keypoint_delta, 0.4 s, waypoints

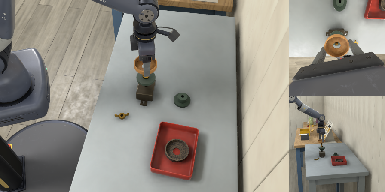R -2 743 662, 0 100 0, 9 0 -100, 74. Camera 904, -1 81 58, 100 1 0

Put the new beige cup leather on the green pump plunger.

R501540500501500491499500511
